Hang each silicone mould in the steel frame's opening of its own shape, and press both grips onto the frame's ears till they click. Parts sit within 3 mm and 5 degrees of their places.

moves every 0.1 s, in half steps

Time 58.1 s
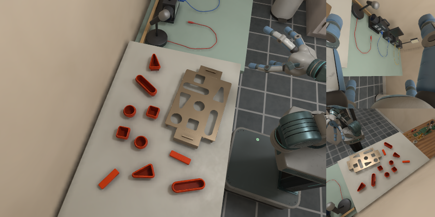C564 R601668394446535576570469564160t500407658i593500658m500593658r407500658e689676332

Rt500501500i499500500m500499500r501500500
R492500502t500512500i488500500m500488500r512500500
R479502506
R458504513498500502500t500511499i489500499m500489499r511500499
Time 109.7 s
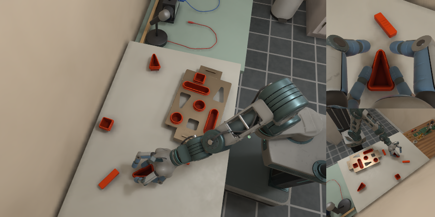C564 R482727292423562481525556579056t500462657i535500656m500537657r463500657e583640326

R502478502
R501464504498498500500
R507450513500496500500t500502500i498500500m500497500r503500500
R514440526500492500500e537482550
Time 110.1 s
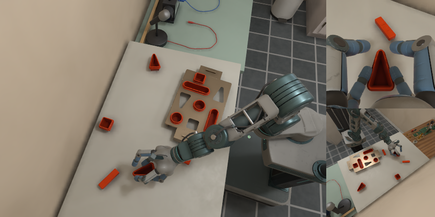C564 R483720293424562480525556579056t500462657i535500656m500537657r463500657e587638329

R527438550500482500500
R536446574500474500500r503500499
R545464589500470500500m500497499
R550482592500468498500
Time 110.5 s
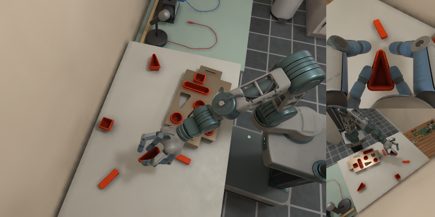C564 R489709304427562470514556582054t500464657i533500656m500537657r464500657e598634347

R550492594498466498500
R551498596498466500500
R551500596500466500500
R551500596500464498500
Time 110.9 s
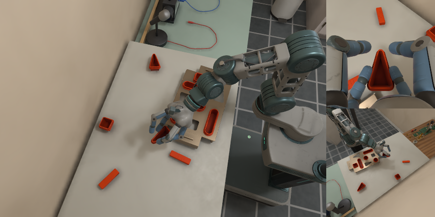C564 R501708326437562453492555583053t500464657i533500656m500537657r464500657e603634364

R551500596498464498500
R551502598498466498500
R551502596498466498500
R551502596500466498500
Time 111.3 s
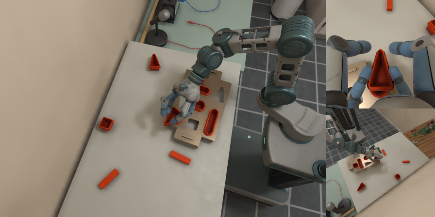C564 R512708346451562439472556578053t500464657i533500656m500536657r464500657e602636379

R549504596500466500500
R548508594498466500500
R543514581498472498500
R534518566500478498500
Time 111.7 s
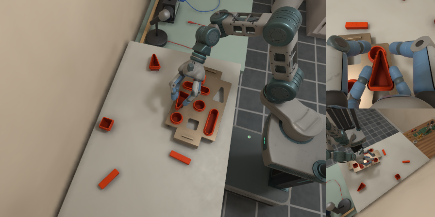C564 R521709363464562430456556571053t500464657i533500656m500536657r464500657e598642395

R523520542500484500500
R514522526500490500500
R504514511
R503504504500498498500
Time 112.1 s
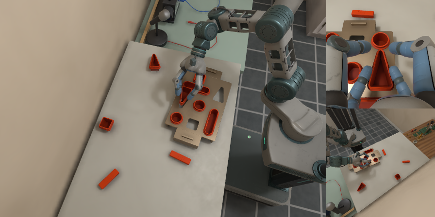C564 R525713371472562427450556566053t500464657i533500656m500536657r464500657e596646401

R500500500
hold
hold
hold
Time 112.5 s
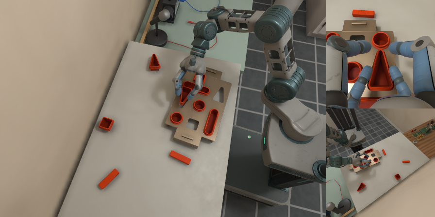C564 R525713371473562426450556566053t500464657i533500656m500536657r464500657e595647401

R500512500
R498524500
R498534500
R500536500
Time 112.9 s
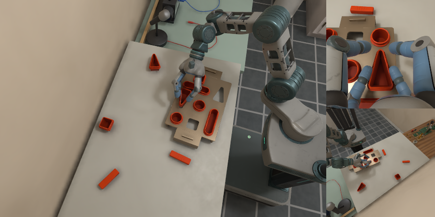C564 R525718371473562426450556566053t500464657i533500656m500536657r464500657e594648402

R502530500
R500522500
R500514500
R500508500
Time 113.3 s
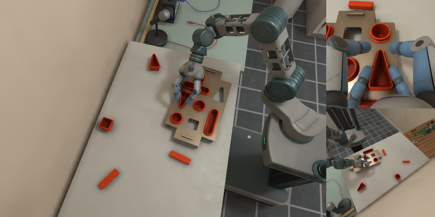C564 R525723371472562426450556566053t500464657i533500656m500536657r464500657e593649403

R500504500
hold
hold
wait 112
R500496500t500499500i501500500m500498500
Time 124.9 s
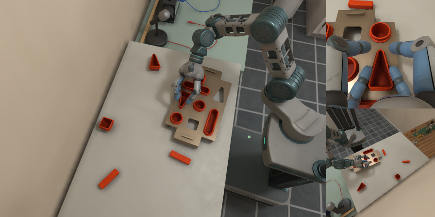C564 R525723371472562426450556566053t500464657i533500656m500536657r464500657e593649403

R500490498t500497500i504500501m500501500r499500500
R497478496500502500500t500494500i508500501m500505500r494500500
R493468497500504500500t500493500i509500501m500507500r492500500
R480458494500510502500i507500500
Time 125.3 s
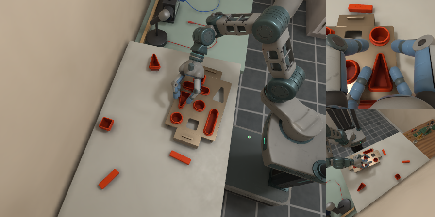C564 R524719371471562427451556567063t500458657i540500657m500540657r460500657e594647402

R463454489498518502500i504500500
R443460481498528500500
R428472478498536500500
R424486477498540502500
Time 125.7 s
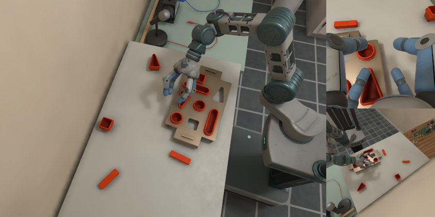C564 R513711367458561433464557574068t500456657i543500657m500544657r456500657e595643395

R424494477500542502500
R424498477500542502500
R421498475500540502500
R422500477500540502500
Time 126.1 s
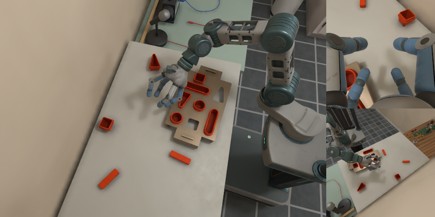C564 R498710363442561445484557581069t500456657i543500657m500544657r456500657e593640384

R422500477500542502500
R424500477500542502500e483494446
R424500477500542502500
R424500477501542504500
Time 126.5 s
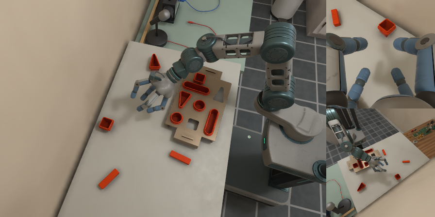C564 R479710358427560467510558581069t500456657i544500657m500544657r456500657e589639373

R423502475503542504500
R423502475502542502500
R424500477502542502500
R422500477502542502500
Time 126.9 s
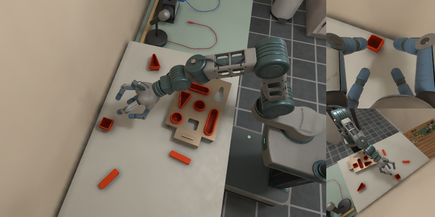C564 R463710353420559489532558575069t500456657i544500657m500544657r456500657e580641359

R423502475503542504500
R423504475503542504500
R426506477502540502500
R434510479502536502500
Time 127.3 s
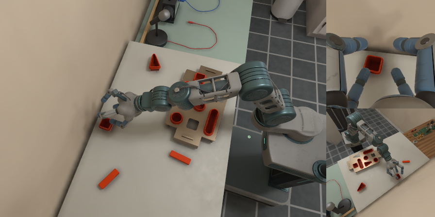C564 R447710349420558513552558563069t500456657i544500657m500544657r456500657e567650343

R448516484501530504500
R465520489501522504500
R478522494502514502500
R489516496
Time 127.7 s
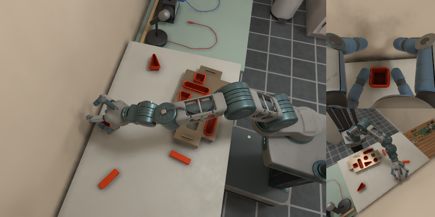C564 R438714346422558526561558554069t500456657i544500657m500544657r456500657e558660334

hold
R500500502
hold
hold
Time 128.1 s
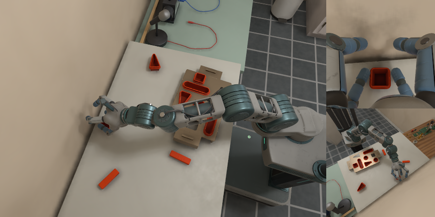C564 R438715346422557527561558554069t500456657i544500657m500544657r456500657e557661333

R500512500t500491500i509500500m500509500r491500500
R500524500500502500500
R498534498i508500500
R498534498
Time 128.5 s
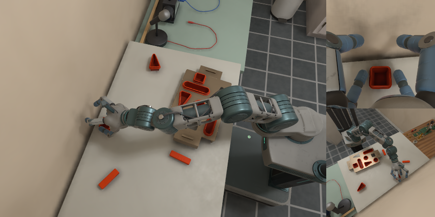C564 R438719346423557527562558553085t500448657i551500657m500551657r448500657e556663333

R500528500
R502522502
R500514500
R500510500
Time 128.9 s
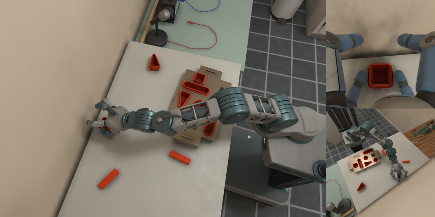C564 R438724346423557527562558553086t500447657i553500657m500552657r447500657e555664332

hold
hold
hold
R500502500t500512500i488500500m500488500r512500500
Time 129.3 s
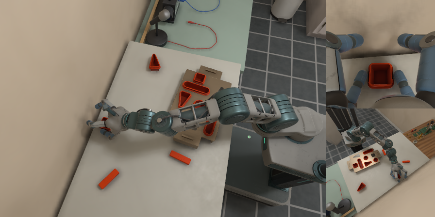C564 R438725346423557527562558553085t500448657i552500657m500552657r448500657e555664332

R502504500498498498500
Rt500512500i488500500m500488500r512500500
R502502502t500500499i497500499m500497499r503500499
R502502500t500498500
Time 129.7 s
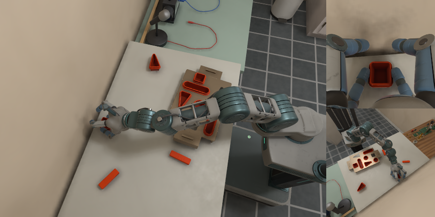C564 R438725346423558526561558553065t500458657i541500657m500543657r457500657e555664333

R502502498t500497500
R502502500t500502500i498500500m500496500r504500500
R502502500r504500500
R502498500m500497500
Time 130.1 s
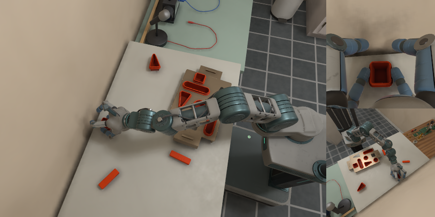C564 R438726346423558526561558553063t500459657i540500657m500541657r458500657e555664333

R502490500
R502478500
R504464499500498500500
R514450499500494500500
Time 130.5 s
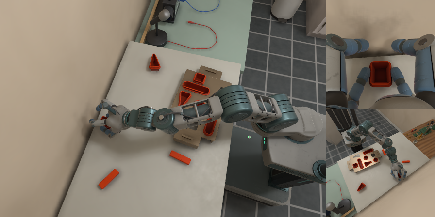C564 R439722345423558526561558554063t500459657i539500657m500541657r459500657e557662333

R527438501500488500500
R547438500500476500500
R566450501500468500500
R578468500500464500500
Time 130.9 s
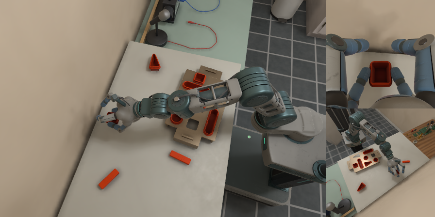C564 R450709345419557511550558564063t500459657i539500657m500541657r459500657e568649341

R579482498500462498500
R579494498500462498500
R579498498498462498500
R579500496498462498500
